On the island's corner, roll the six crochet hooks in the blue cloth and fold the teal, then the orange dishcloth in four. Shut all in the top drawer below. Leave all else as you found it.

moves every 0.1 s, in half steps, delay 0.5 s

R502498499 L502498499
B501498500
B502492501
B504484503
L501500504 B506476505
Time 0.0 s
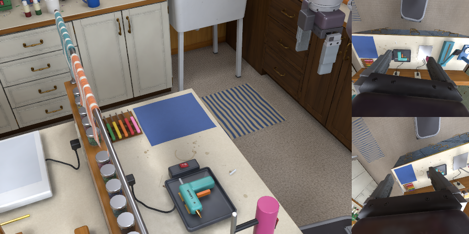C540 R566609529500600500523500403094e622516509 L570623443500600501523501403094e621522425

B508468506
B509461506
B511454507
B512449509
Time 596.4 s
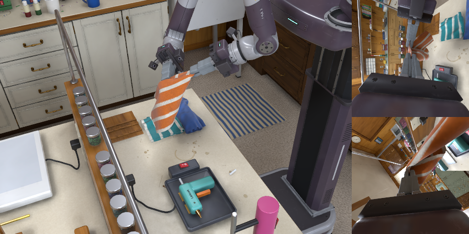C540 R483671496487512402547588504003e522604563 L501662493413546515547588505003e541568483

R507494505509512508500 L509502495511510507500
R508496507512512508500 L506502495510510510500
R509498505512512508500 L506502495510508510500
R509498505511512507500 L507500497511508507500
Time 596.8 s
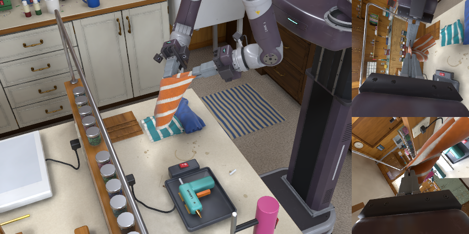C540 R484670498477520405542590509003e525597563 L503663493411539524542590508003e542573475

R508498507511512504500 L507502497511510504500
R508500507511512501500e510490497 L506502498513510500500e498514466
R508500504511512501500 L505504496513508497500
R508500504511512501500 L506506495513508497500
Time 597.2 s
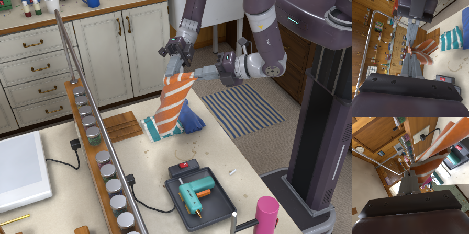C540 R486670499468526409538592512003e529591562 L504664492411532532537592513003e544578468

R509500505511512501500 L506506495512508498500
R509500505512512498500 L506504498512508498500
R508500507512512498500 L505504496513508497500
R508500507511512501500 L505506496513510497500
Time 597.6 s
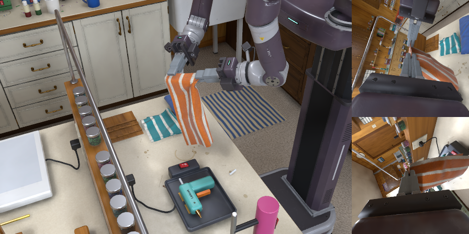C540 R487670500459532414537591517003e532587560 L505665491413528541538591518003e544582461

R508500504511512501500 L505506496512510496500
R508500504513512500500 L505504496512508496500
R509500505513512500500 L506506498513508497500
R511500507511512501500 L506506498513508497500
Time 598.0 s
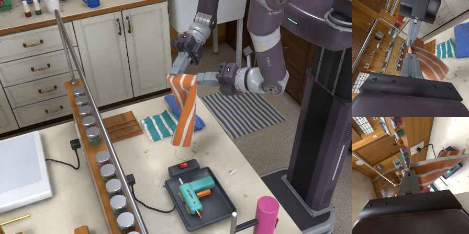C540 R489670501452539422539589521003e535582557 L506666490416525549541588524003e545584455

R511500507510514500500 L504504499512508498500
R511500507512514498500 L504504499512508498500
R511500507511512501500 L504504499512508496500
R512500508511512501500 L504502499512510496500
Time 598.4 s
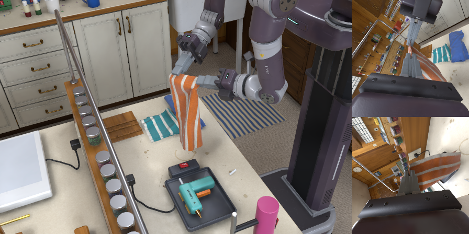C540 R490671502445546430541588525003e538578554 L506668489421523557545584530003e547587451

R512500508509512498500 L507504502509510495500
R513500507507512497500 L507504502505510493500
R515500509506512495500 L507504502504512492500
R516502510506512495500 L510504502504512492500
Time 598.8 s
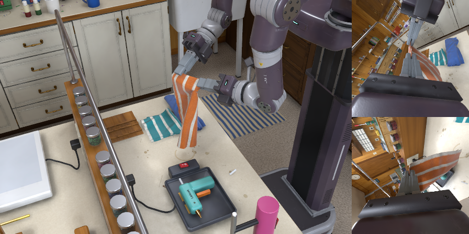C540 R492671503439551439543586528003e542576551 L507669488425519563549580534003e547590448

R518502509506512495500 L511504504504512492500
R516500507506512495500 L511502504504512492500
R518502509506512495500 L511504504505510491500
R519502511505512496500 L511504504505510491500
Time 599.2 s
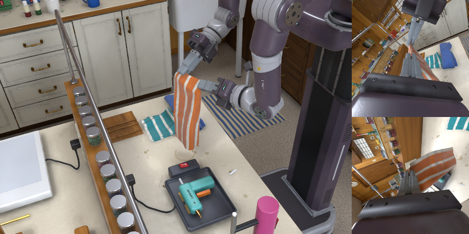C540 R495671505435556448548583529003e546573549 L508670488431519570555576534003e548591446

R519502511505512496500 L514502504505512493500
R520502509506512495500 L515502506505512493500
R522504511506510495500 L513502507504512492500
R522504511506510495500 L512502506504512492500
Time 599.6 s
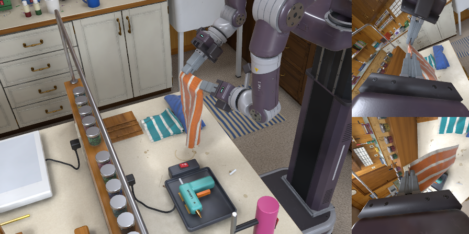C540 R498672506433560457553580528003e549571546 L510672489439520576563571532003e548592445

R522502511506512495500 L513502507504512492500
R522502511505512496500 L515502506504510492500
R513502507503508497500 L509500505
R505500503 L505498503502502499500
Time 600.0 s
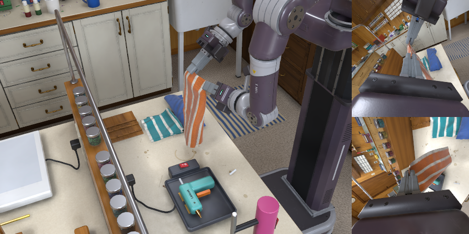C540 R502673508432564465558577527003e552569543 L512673490447521582570566529003e548592444

hold
hold
hold
hold
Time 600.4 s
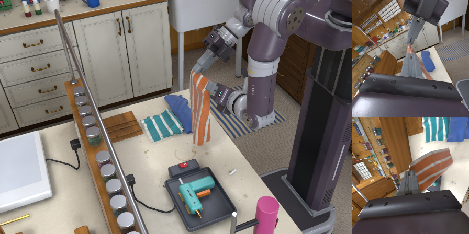C540 R506674510431567472562574525003e554568541 L514673490453521586575561525003e548593444

hold
R501498504 L498498504
hold
R501498504 L501498504
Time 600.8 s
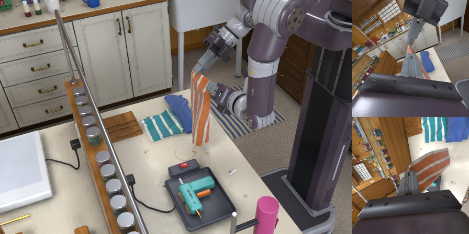C540 R506674510431567473563574525003e554568540 L515673490454521586575561525003e548593444

hold
hold
L501498502
hold
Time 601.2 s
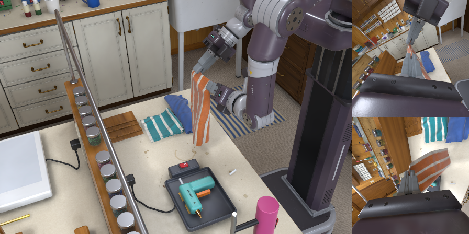C540 R506674510431567473563574525003e554568541 L514673491454521586575561525003e547593444

hold
B497500500
B486500500
B472500500
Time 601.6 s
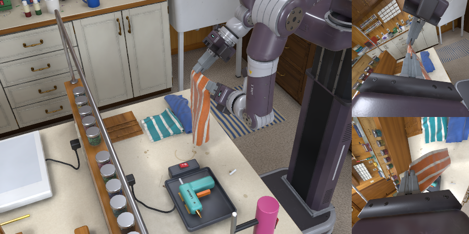C540 R506674510431567473562574525003e554568541 L514673491454521586575561525003e547593444

B462500500
B464500500
B476500500
hold
hold
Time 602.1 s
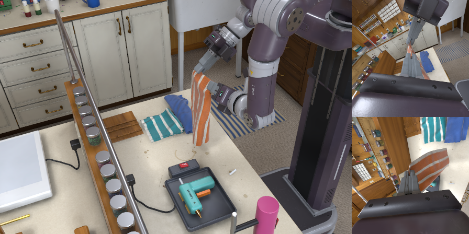C540 R510674512432568473563574525003e560568543 L518674492454521586575561526003e553593446

R478508495
hold
hold
hold
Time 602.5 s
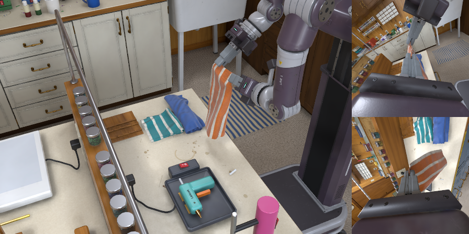C540 R525672517430566472562575524003e569568547 L533672498453520586574562525003e563593450

hold
hold
hold
hold
